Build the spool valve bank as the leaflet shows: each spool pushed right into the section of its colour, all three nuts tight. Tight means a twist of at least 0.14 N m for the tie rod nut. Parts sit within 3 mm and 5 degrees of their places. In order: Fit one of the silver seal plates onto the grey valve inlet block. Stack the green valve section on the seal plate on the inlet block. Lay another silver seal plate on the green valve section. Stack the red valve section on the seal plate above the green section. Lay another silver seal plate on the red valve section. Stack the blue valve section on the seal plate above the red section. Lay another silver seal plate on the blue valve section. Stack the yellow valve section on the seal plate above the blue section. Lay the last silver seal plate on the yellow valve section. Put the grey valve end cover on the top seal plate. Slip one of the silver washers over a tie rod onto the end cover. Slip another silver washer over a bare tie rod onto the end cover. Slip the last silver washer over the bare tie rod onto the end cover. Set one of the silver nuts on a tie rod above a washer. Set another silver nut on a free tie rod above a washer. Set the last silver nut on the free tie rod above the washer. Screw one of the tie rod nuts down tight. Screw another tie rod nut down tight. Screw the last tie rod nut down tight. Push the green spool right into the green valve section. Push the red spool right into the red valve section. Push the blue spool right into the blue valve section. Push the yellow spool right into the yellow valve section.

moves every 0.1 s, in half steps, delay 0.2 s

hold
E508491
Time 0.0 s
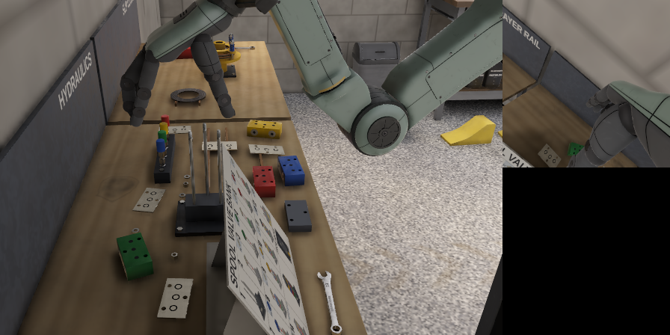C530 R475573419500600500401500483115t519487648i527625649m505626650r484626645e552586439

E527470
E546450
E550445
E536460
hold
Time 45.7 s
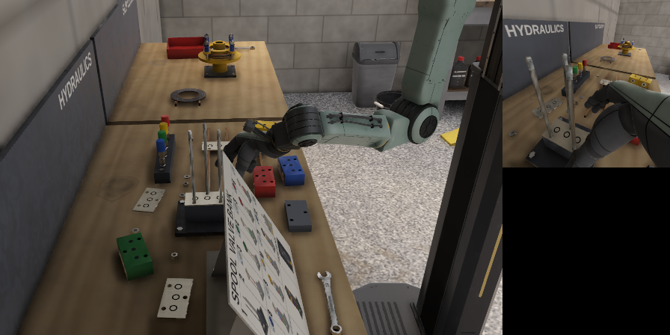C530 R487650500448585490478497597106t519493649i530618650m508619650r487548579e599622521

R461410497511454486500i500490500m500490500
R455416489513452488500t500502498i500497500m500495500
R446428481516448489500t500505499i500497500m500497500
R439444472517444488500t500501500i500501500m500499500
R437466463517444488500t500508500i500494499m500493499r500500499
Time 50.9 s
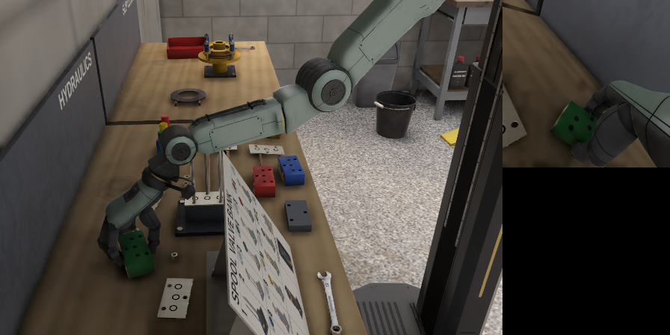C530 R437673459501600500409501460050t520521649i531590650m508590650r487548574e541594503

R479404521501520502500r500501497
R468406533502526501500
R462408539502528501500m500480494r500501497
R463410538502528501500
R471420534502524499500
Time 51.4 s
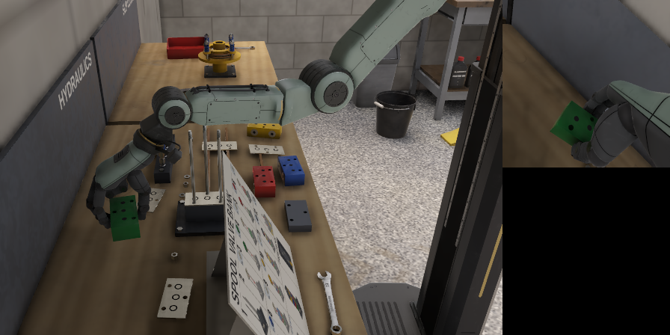C530 R431652464500600502403500475049t520521649i530590650m508590650r487550570e542595504

R480438525502520499500m499479493r500501499
R488458514502514501500
R497478503
R500486500
hold
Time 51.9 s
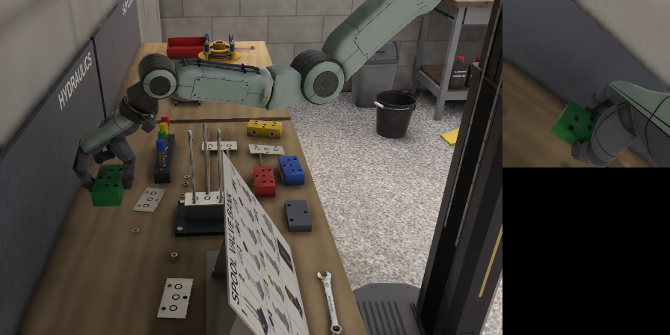C530 R425638471500600503400501493049t520522649i531590650m508590650r487551567e536589503

hold
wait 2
R504488501
hold
hold
R502488501
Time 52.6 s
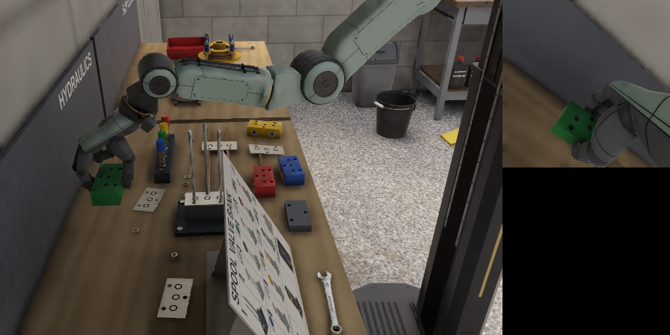C530 R425637471500600503400500494049t520522649i531590650m508590650r487551567e536589503

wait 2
B493500500
B481500500
B468500500
B459500501
B452500501
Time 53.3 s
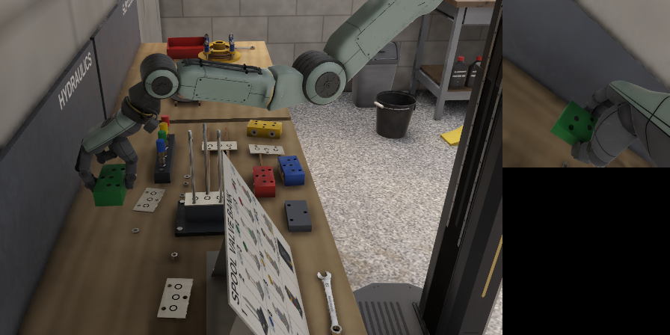C530 R427638472501600503400501494049t520522649i531590650m508590650r487551567e540589503

B450500501
B453500501
B461500501
B471500500
B484500500
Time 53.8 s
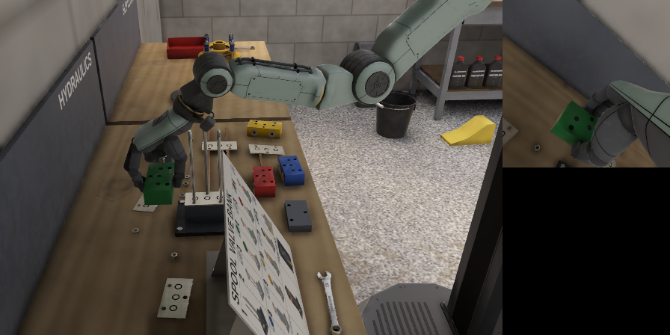C530 R454637471500600503400500494049t520522649i531590650m508590650r487551567e565589503

hold
hold
hold
hold
hold
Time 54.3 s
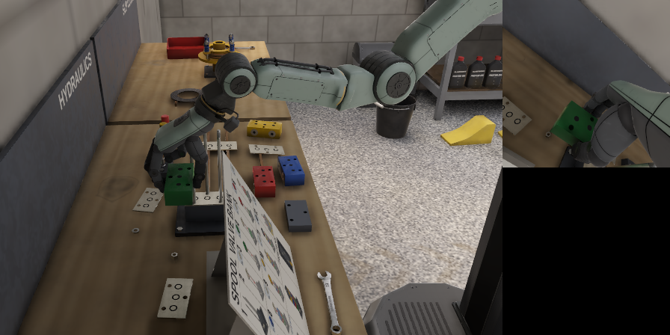C530 R463637471500600503400500494049t520521649i531590650m508590650r487551567e574589503

hold
hold
hold
hold
hold
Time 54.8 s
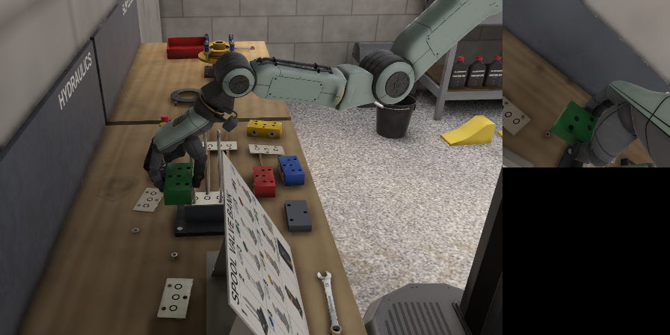C530 R462637471500600503400500494049t520521649i531590650m508590650r487551567e573589503

R483484513500504500500
R461480529498510501500
R440476551498516501500
R433476570498520501500
R442474591497526503500
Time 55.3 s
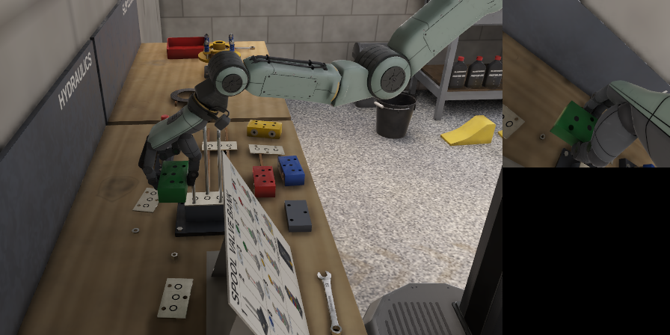C530 R458636474501600503400501497050t520521649i531590650m508590650r487551567e570585503

R464476603497528503500
R492484611496530501500
R515490612496532501500
R540500605501532502500
R557510598502530501500
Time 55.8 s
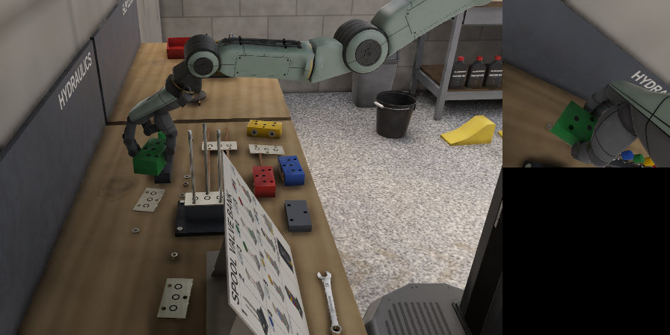C530 R445633499501600500402501522049t520521649i531590650m508590650r487551567e560575512

R568520588500528500500
R576528579502526499500
R580540570501524498500
R577552562501522498500
R572566551501520498500
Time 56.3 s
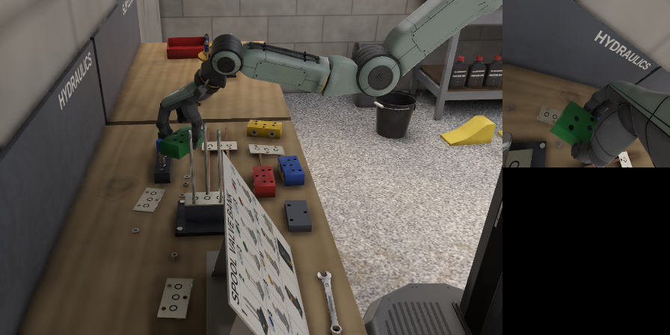C530 R459640525500600499412500548049t520521649i531590650m508590650r487551567e574594521

R565576541501518498500
R546582528502514499500
R530578516502510499500
R514562504500506500500
R504540501
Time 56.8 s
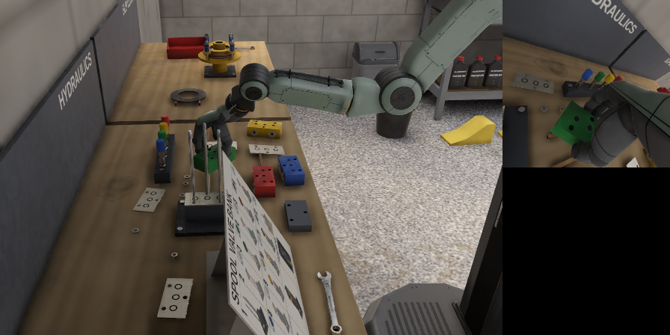C530 R477660539501600499422501563049t520521649i531590650m508590650r487551567e589606525

R502518499
R504506499
hold
R502492499
hold
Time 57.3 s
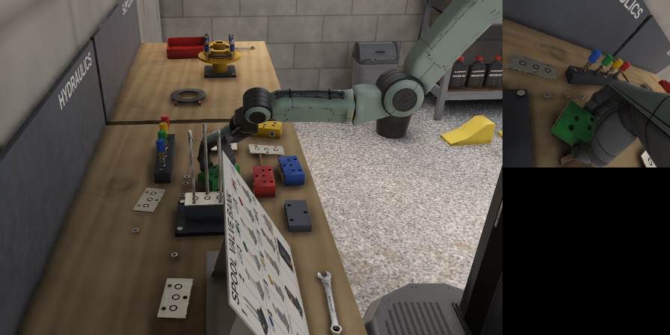C530 R479673540501600499424501565049t520521649i531590650m508590650r487551567e590607525

hold
R502498499t502531492i499484497m499484495
Rt500511499i500495500m500494499
Rt500499500i500501500m500501500
hold
R502498499i500501500
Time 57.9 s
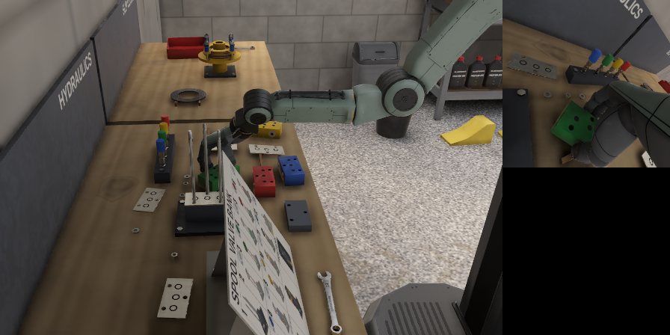C530 R479673540500600499424501565050t519521649i531591650m508590650r487551567e590607525

Rt500500499m500501500
Rt500498500i500503500m500503500
Rt500493500i500507500m500506500r500499503
Rt500492500i500509499m500509499r500497507
Rt500493500i500509500m500508500r500498509
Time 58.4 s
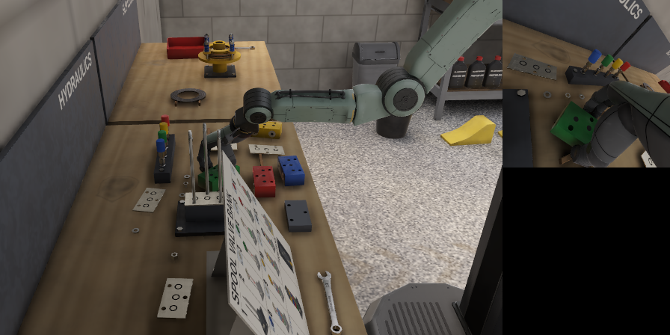C530 R479673540500600499424501565057t519518649i531594650m508594650r487551567e590607525

Rt500497500i500504500m500504500
Ri500501500r500500505
R500498500i500498500m500499500
R500482500
R500460500i500499500r500500501
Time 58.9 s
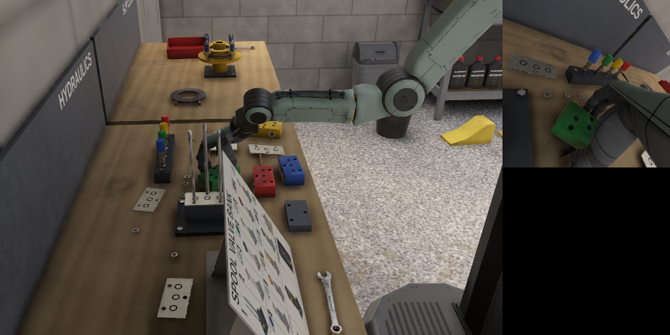C530 R479673540501600499424501565073t519510649i531603650m508602650r487549578e590607525

R502436506498502501500
R504418513496506501500
R504408526493508504500
R504410534489510505500
R503428530490508503500
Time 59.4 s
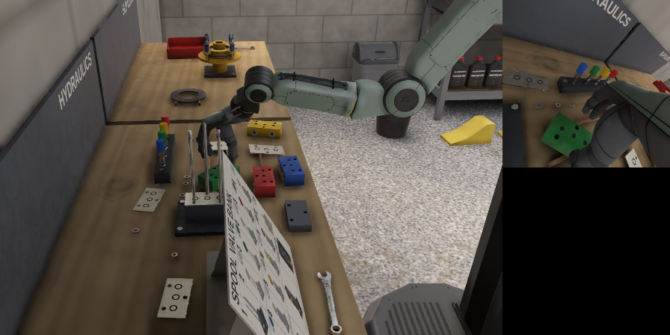C530 R479657541499600497426501567072t519510649i531601650m508602650r487549579e591607526

R501448523492506502500
R499474511496504501500
R501492502
hold
hold
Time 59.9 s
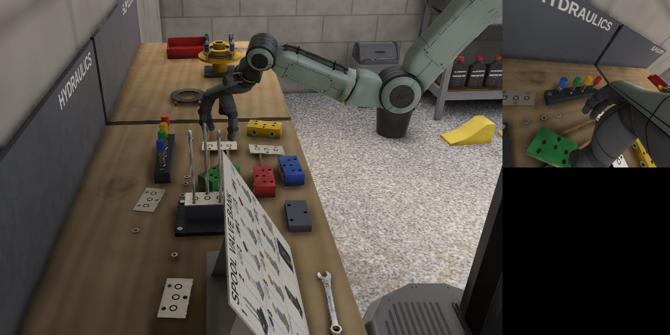C530 R480643547495599491430503571072t519510649i531601650m508602650r487549579e590606529

hold
hold
R498502499
R496502499
hold
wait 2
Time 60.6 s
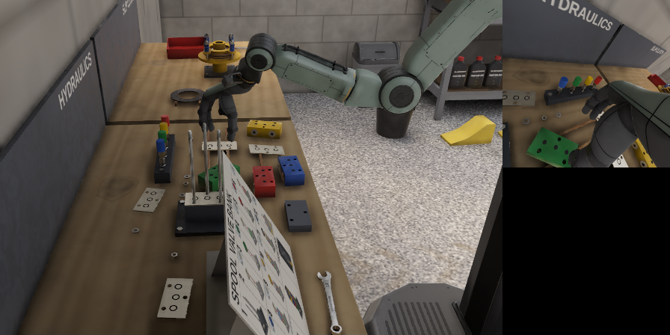C530 R479643547496599491430503571072t519510649i531601650m508602650r487549579e589606529

R502504499
R500518500e502520499
R500536500e500538500
R500546500e502546499
R500548500e502544499
R500544500e502542499
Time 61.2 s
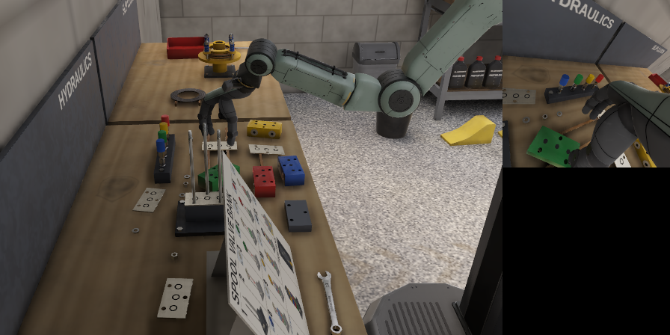C530 R479647547496599491430503571072t519510649i531601650m508602650r487549579e589610529

R500534500e500540500
R500516500e498526501
hold
hold
hold
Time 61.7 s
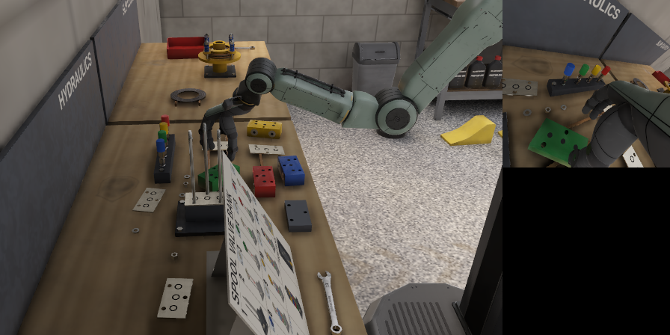C530 R479658547496599491430503571072t519510649i531601650m508602650r487549579e589621529

hold
R504504501492498509500
R511508501485498519500
R520514502476496526500
R523516501470492532500
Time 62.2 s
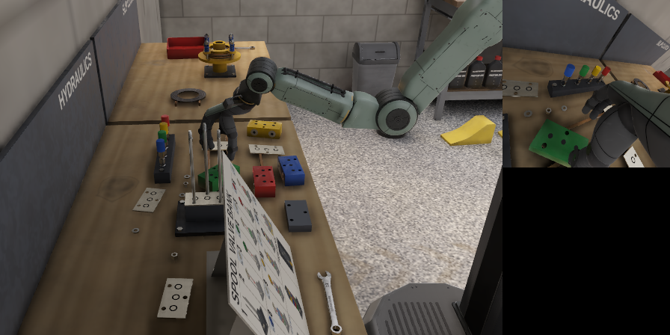C530 R479657547495599490430503571072t519510649i531601650m508602650r487549579e591622530

R524516503469492535500
R521516502470494532500
R512516498478496523500
R504514499486498515500
R499510498492500507500
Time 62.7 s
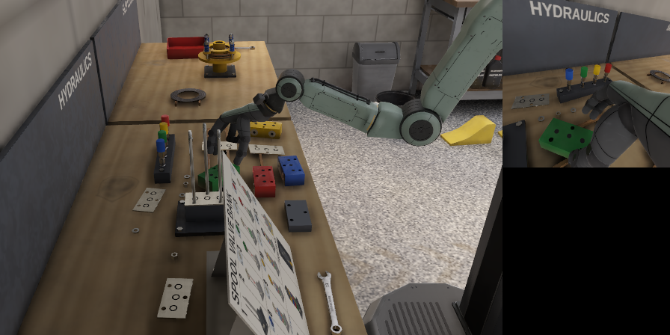C530 R484661546468587463425501566072t519510649i531601650m508602650r487549579e610631534

hold
R500500500
hold
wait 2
R493512492500498500500
R489524485
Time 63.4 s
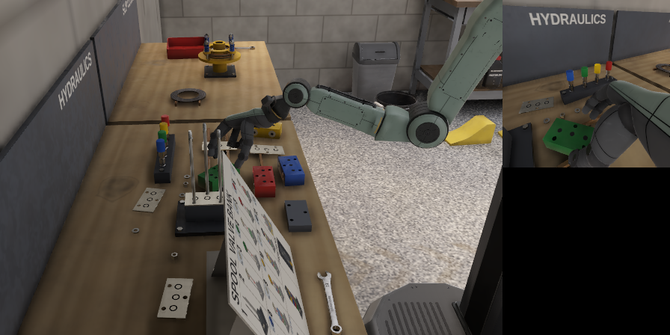C530 R484663546463582457424500566072t519510649i531601650m508602650r487549579e613632534

R487530483
R487528483
R490526486
R493522490
R494512494
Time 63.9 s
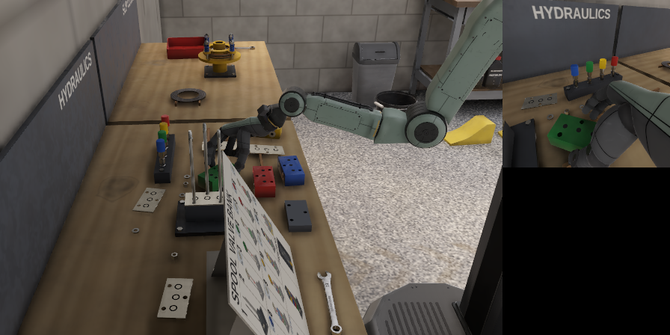C530 R481669542463582456424500565072t519510649i531601650m508602650r487549579e612632533

hold
Rr500500501
hold
hold
Rt500503500i500497500m500497500
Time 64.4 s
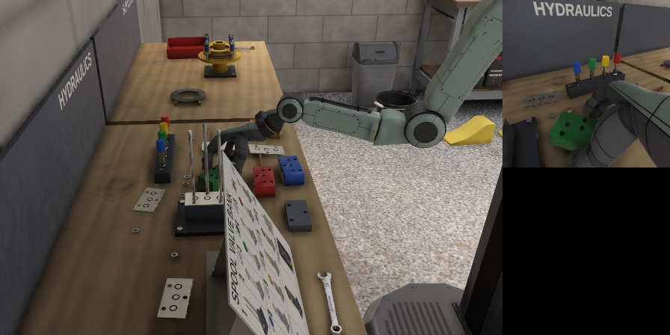C530 R480671541463582457424500565072t519510649i531601650m508602650r487549579e611631533

Rt500505500i500495500m500495500
Rt500505500i500495500m500495500
Rt500505500i500495500m500495500
Rt500504500i500495500m500494500
Rt500504500i500495500m500494500
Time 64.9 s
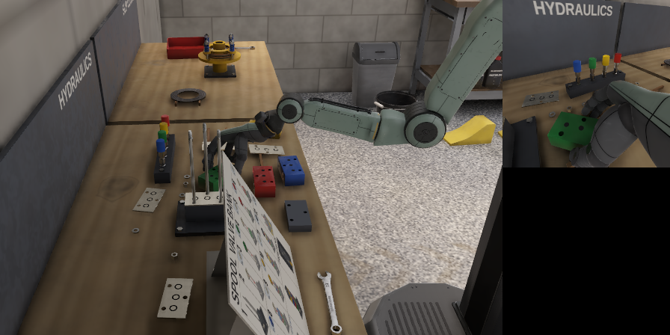C530 R480672541463582457424500565064t519514649i531597650m508597650r487549580e611631533

Rt500504500i500495500m500494500
Rt500499500i500495500m500494500
R500500500i500495500m500499499
Rt500505500i500498500m500497499
Rt501523497i499492499m500490497r500500497
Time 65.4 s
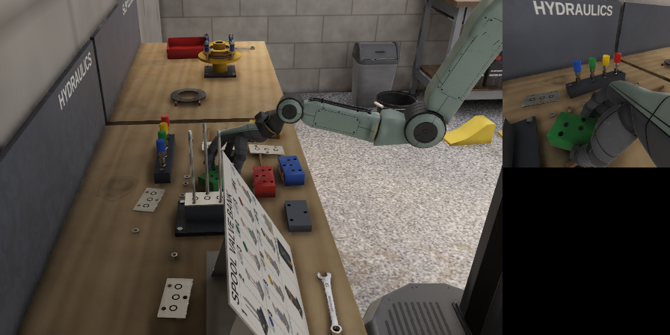C530 R480672541463582456424500565054t519517649i531590650m508590651r487549580e611631533

Rt503537492i498485497m500483495r500500496
R500496500t504542488i498481495m499480493
R500486500r500500496
R498470501t504542488i498479495m499478493
R498448501r500500497
R499436502r500501497
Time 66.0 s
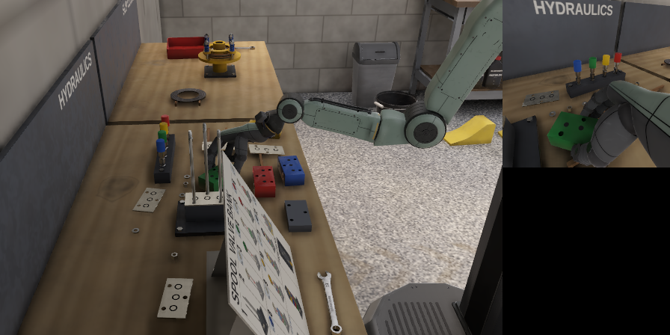C530 R480671540463582456424500565050t519520649i531588650m508589650r487549576e611632533

R503436503
R503452503r500501497
R501472502
Rr500501497
hold
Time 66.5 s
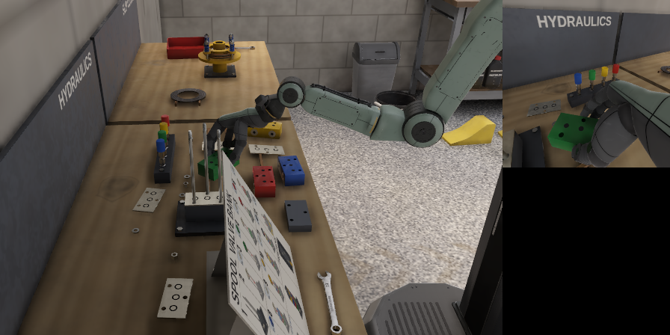C530 R480660541463582457424500565049t518520649i530587650m508589650r487550571e610631533

hold
Rt507542488r500501499
hold
R505490503
hold
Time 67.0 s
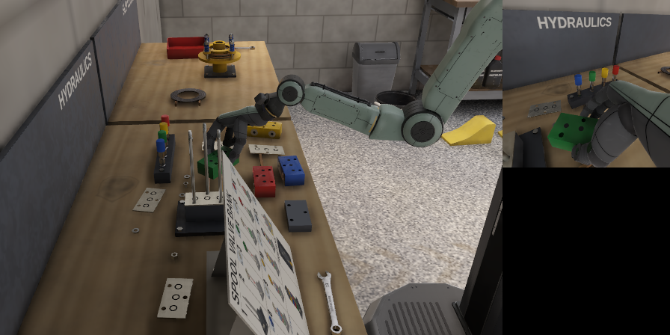C530 R480659541463582457424500565049t518520649i530587650m508589650r487551568e610631533

R504490501
hold
hold
R501470498498508501500
R498444492498518501500
R493416485499522502500
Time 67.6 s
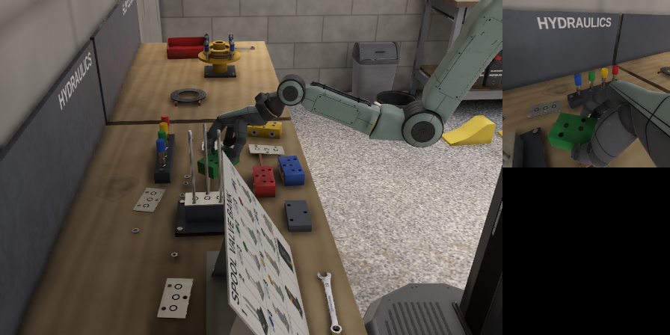C530 R480659541463582457424500565050t518519649i530587650m508589650r487552568e610631533

R493400477499524502500
R491388469498526501500
R491384463498528501500
R493386456500530500500
R495390447500530500500
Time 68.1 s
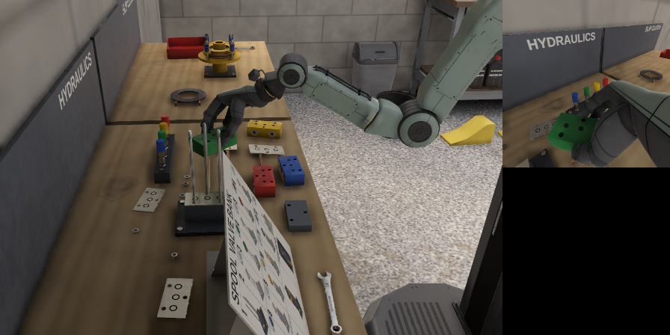C530 R477638536454581464439501579050t518519649i530587650m508589650r487552568e604629529

R497394434499532502500
R500404423499534502500
R504424411499538502500
R506442404501538502500
R509468414500534500500
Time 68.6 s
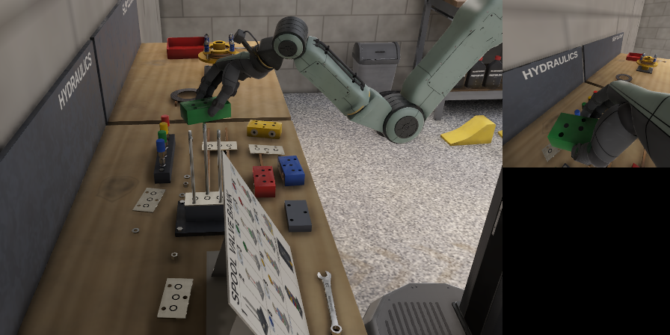C530 R475611521444581479466501594050t518519649i530587650m508589650r487552568e588620517

R510488430500530500500
R511506459500520500500t507543487
R507510483499512502500
R506504498
R504496501
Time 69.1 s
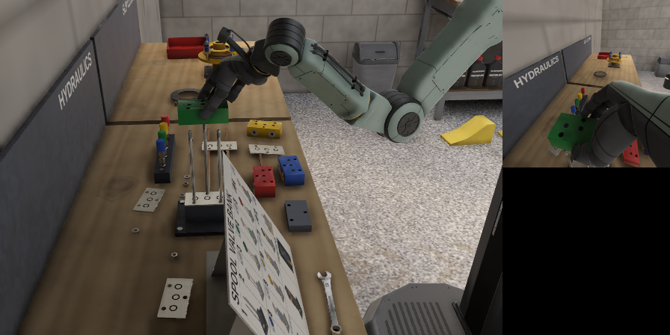C530 R476606501440580497495500600049t519519649i530587650m508588650r487552568e582611500

hold
hold
hold
R506494498
R506496498501498502500
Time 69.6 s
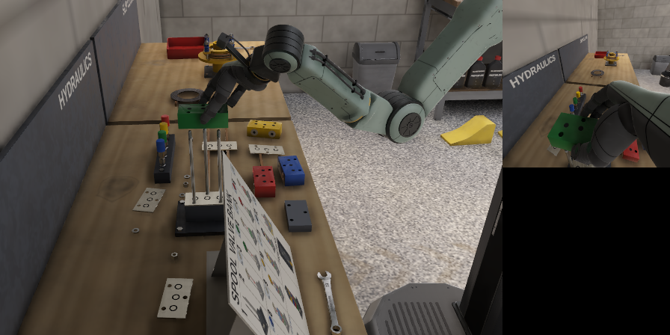C530 R476608501440580498498501600049t519520649i530588650m508589650r487552568e582611499

R506498500
R506498500
R504498501
R504498501
R504498501
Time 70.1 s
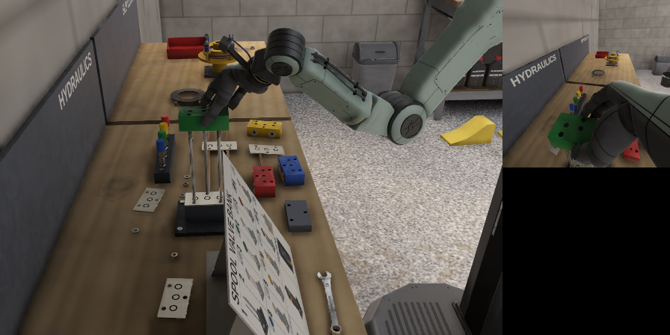C530 R477609500440580498497500600049t519520649i530588650m508589650r487552568e583612500

R504500501
R504502501500500500500
R504504499
R504502499
R506500500
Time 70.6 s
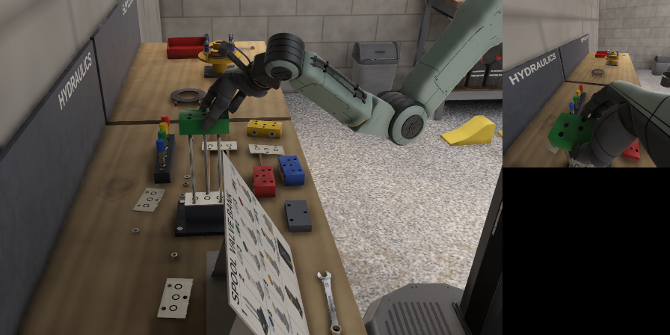C530 R476612501440580498497500600049t519520649i530588650m508589650r487552568e584612500

R506500500
R504498499
R504496499
R504496499
R504496499
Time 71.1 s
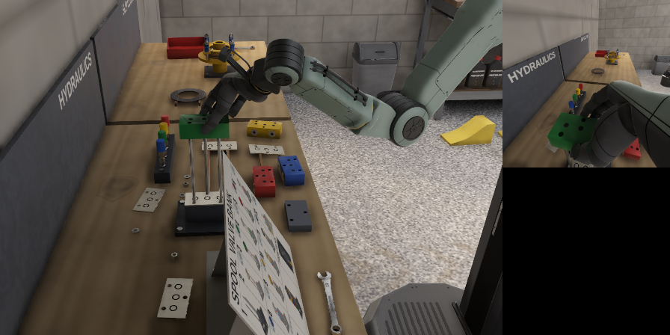C530 R477614501440580498497500600049t519520649i530588650m508589650r487552568e585613500

R504496499
hold
R504496501
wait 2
R504490499
R504486501499500502500
hold
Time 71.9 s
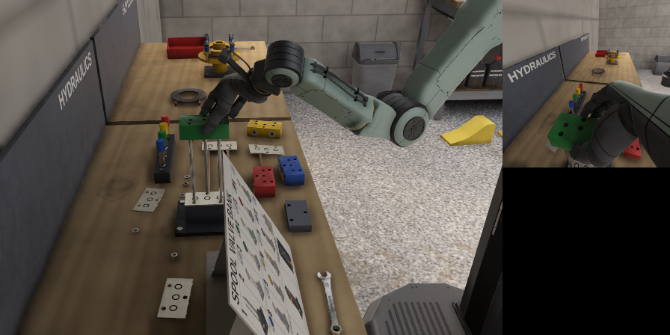C530 R477615501440580498497500600049t520520649i531588650m508589650r487552568e585614500

hold
R504492499
R504496499
R504498499
R504498501
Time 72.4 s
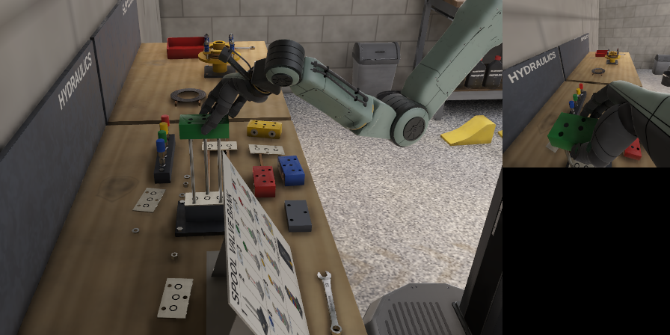C530 R477614501439579498497500600049t519520649i530588650m508589650r487552568e585614501

R504500501
R504502499
R504502499
hold
hold
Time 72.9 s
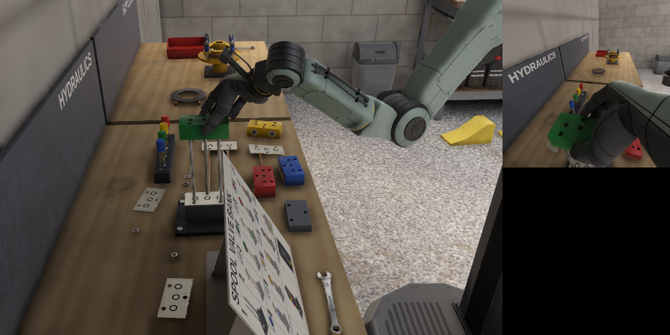C530 R477615501439579498497500600049t520520649i531588650m508589650r487552568e585614501

R504494501
R504486501
R504486501499500502500
hold
R504494501
R504500499
